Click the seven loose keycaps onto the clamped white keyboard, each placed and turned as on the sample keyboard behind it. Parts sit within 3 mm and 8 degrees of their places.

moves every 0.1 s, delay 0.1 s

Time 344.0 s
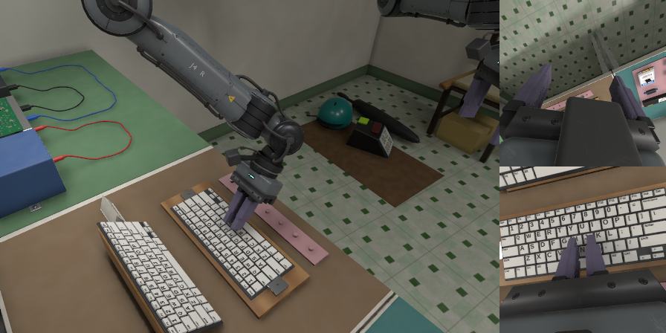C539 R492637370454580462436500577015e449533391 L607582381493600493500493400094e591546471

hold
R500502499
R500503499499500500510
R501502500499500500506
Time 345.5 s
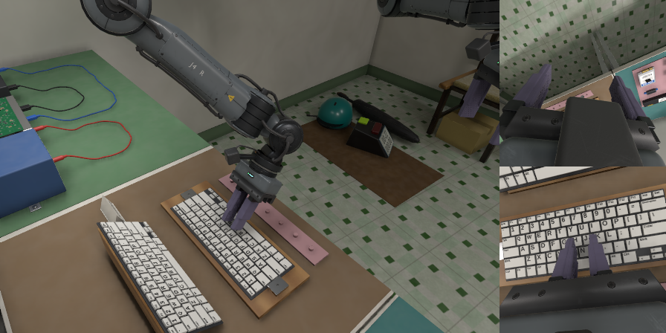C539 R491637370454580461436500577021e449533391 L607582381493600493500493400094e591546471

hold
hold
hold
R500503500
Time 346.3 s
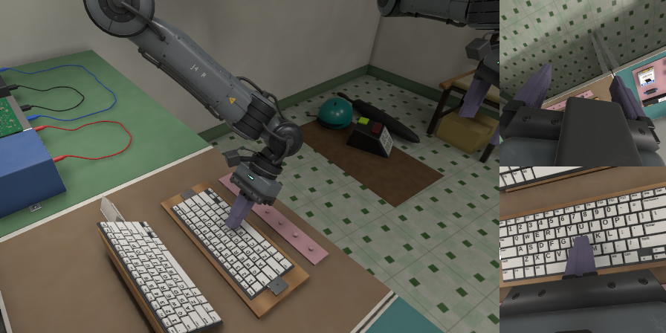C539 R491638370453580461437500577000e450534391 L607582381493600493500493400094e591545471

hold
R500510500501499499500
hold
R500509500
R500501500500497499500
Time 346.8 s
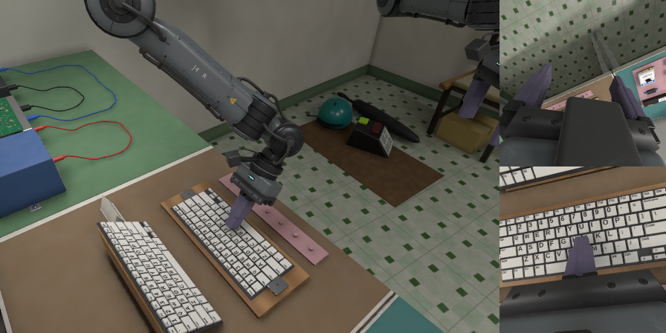C539 R491638370453579461436500577000e451534391 L606583381493600493500493400094e591545471

R500494500500495500500
R500493500500496500500
Re498499501
hold
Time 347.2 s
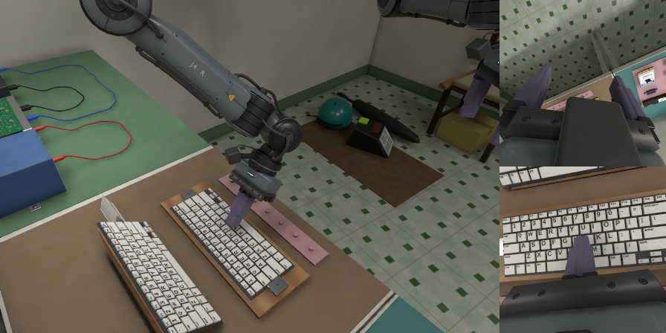C539 R492636370455579459432500574000e450532388 L607582381493600493500493400094e591546471

Re501504507
hold
R503498502500498500540
R509492503499492501500
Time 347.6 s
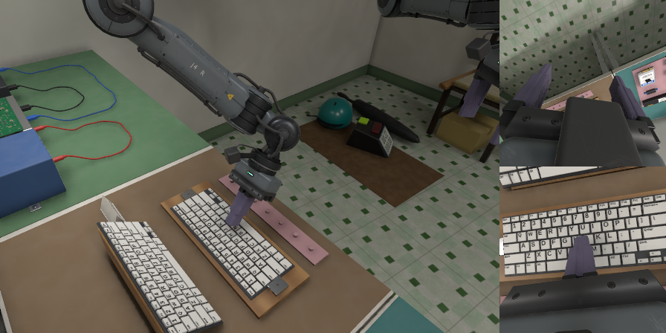C539 R492636370455579459432500574000e449533391 L607582381493600493500493400094e591546471

R517486507498488501500
R525482512498487501500
R530476515498488502500
R532469516498488502500
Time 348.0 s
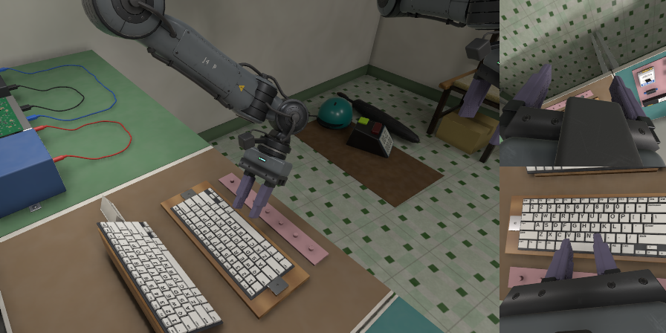C539 R500630374462578450420500561040e455531381 L607582381493600493500493400094e591546471

R531464516498487501500e531490470
R529462516498487501500e531490474
R526466514499489502500e527493481
R520475511499491502500
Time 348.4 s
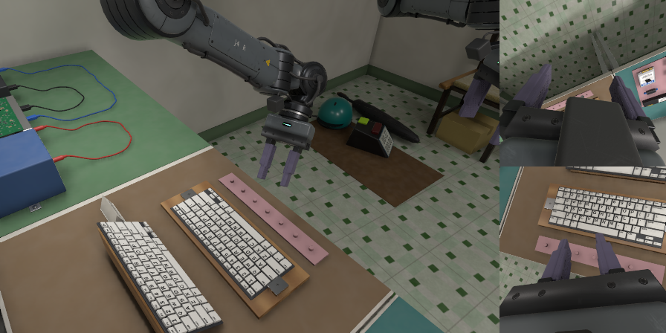C539 R513615380470575441411501546040e468526368 L607582381493600493500493400094e591546471

R513485507499493501500
R506494503
hold
hold
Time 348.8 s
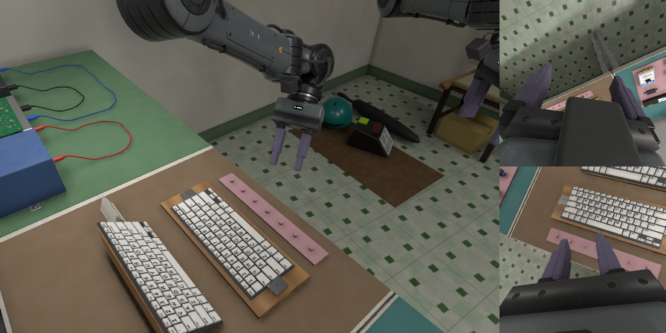C539 R519608383475574438407500537040e474525364 L607582381493600493500493400094e591546471

hold
hold
hold
hold
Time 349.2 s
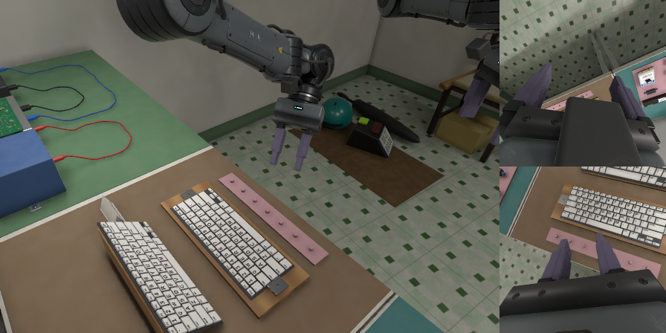C539 R519608383475574438407500537040e474525364 L607582381493600493500493400094e591546471

hold
hold
hold
hold
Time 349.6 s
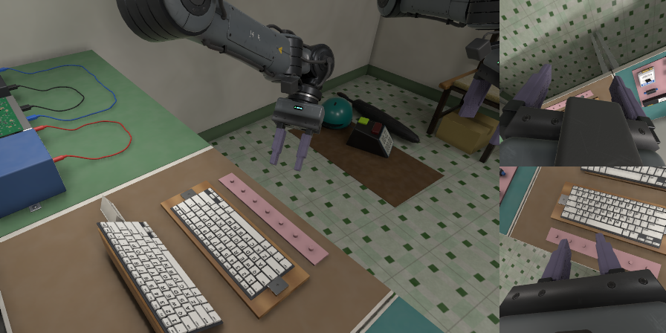C539 R519608383475574438407500537040e474525364 L607582381493600493500493400094e591546471

done
